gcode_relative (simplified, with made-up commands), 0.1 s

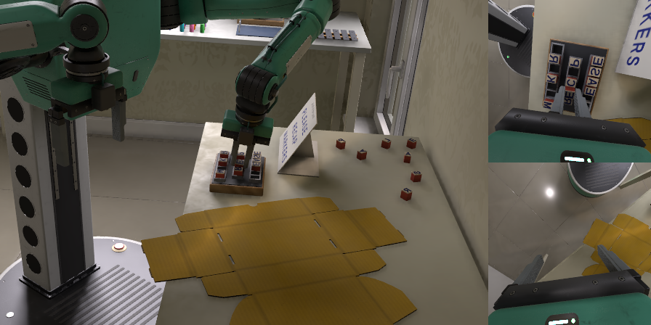R 459 -352 274, 0 0 -100, 0 100 0, 110. L 439 108 57, -19 7 -98, 84 53 -13, 19. Base. Camera 1194 -988 754, -50 73 -47, 81 58 6

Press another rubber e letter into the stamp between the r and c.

T2 G91 G1 X0.3 Y-0.1 Z-0.7 A-0.4 B-1.8 C0.0 S0.0
